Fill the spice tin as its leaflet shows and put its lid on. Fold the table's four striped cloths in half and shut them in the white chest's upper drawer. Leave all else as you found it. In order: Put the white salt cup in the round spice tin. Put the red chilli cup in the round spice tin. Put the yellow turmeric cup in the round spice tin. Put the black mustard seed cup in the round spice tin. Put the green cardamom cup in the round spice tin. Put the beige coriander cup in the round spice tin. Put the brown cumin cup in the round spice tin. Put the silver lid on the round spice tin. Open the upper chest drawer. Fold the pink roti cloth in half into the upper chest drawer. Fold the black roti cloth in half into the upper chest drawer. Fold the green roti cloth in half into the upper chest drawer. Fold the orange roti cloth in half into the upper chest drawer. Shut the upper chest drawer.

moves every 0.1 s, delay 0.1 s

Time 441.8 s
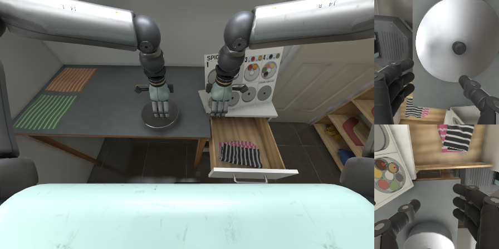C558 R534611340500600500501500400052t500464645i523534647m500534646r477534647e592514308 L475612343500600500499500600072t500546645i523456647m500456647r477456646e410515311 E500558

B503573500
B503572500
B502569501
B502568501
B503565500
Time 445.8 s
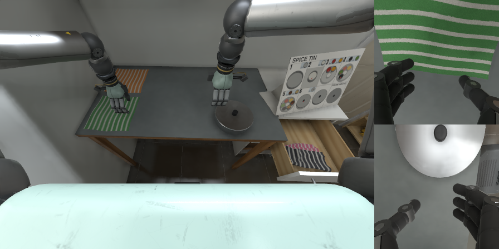C558 R536609353500600500501500400052t500464645i523534647m500534646r477534647e593514310 L416633364500600498503502600072t500546645i523456647m500456647r477456646e389533302 E500558

L497506500
hold
R501499498
hold
hold
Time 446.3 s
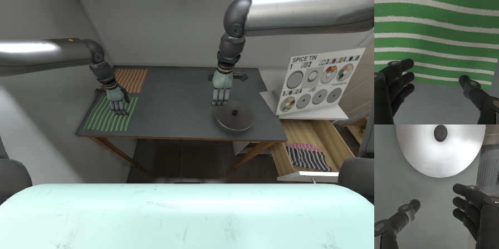C558 R536608353500600500501500400052t500464645i523534647m500534646r477534647e593514310 L414636364500600499504501600072t500546645i523456647m500456647r477456646e389533302 E500558

hold
hold
L501498499
R502499498 L502498499
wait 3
L500500499
L500501498
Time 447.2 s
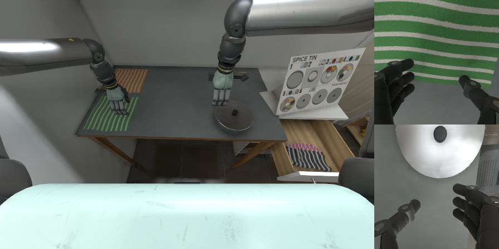C558 R537608353500600500501500400052t500464645i523534647m500534646r477534647e593514310 L414636365500600499504501600072t500546645i523456647m500456647r477456646e389533302 E500558

L500504498
L500506498
L500508498
L500508498
L500508498
